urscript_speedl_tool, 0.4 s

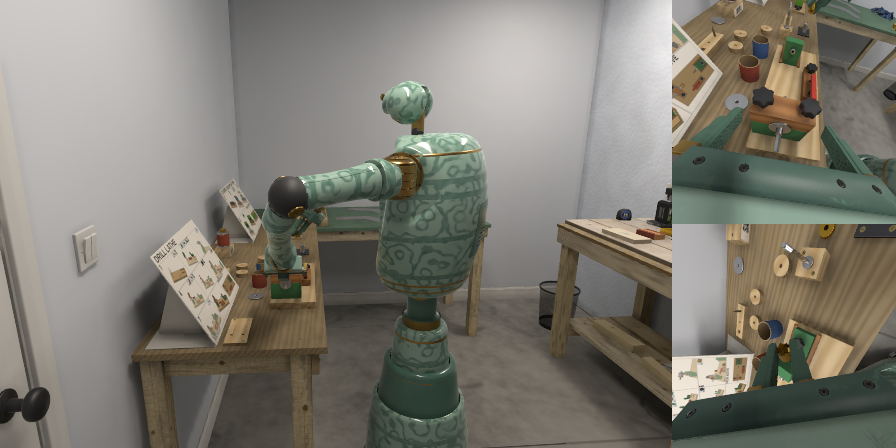R -162 462 1700, -60 80 -6, 68 54 49, 17. L -167 496 1326, -5 57 82, 100 0 7, 110. Base. Camera 619, 0 24 97, 100 1 0

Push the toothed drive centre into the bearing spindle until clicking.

speedl(in_tool([-0.217, -0.116, 0.045, 0.21, -0.47, 0.44]), a=5) # right
rq_move(255) # right
speedl(in_tool([0.000, 0.000, 0.000, 0.00, 0.00, 0.00]), a=5) # left
rq_move(0) # left
set_base([0.000, 0.000, 0.000])
